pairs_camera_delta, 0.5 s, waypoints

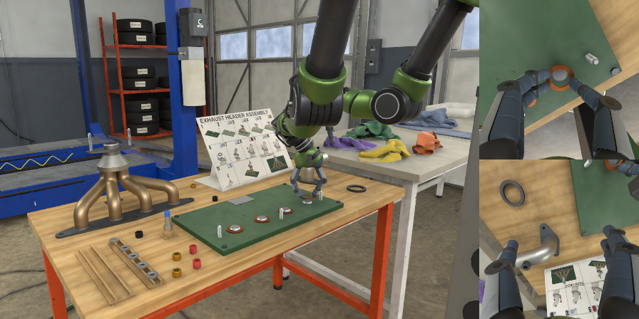R 281 -62 1293, 1 97 25, -88 13 -46, 126, tips 0 -75 146, 12 74 147, -12 74 147. L 220 105 1154, 2 97 25, 99 1 -12, 28, tips 0 24 146, 12 -21 147, -12 -21 147. Base. Camera 453, -1 -97 -25

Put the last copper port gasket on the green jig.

R: position x=+0 y=+0 z=+0 rotation rx=+0.0 ry=+0.0 rz=-0.1 | L: position x=+0 y=+21 z=+5 rotation rx=+0.2 ry=+0.2 rz=+0.0 grip=-15 thumb thumb_x=+0 thumb_y=-15 thumb_z=-5 index index_x=+0 index_y=+13 index_z=-4 middle middle_x=+0 middle_y=+10 middle_z=-4 | base forward=+0 left=+0 turn_left=+0.0
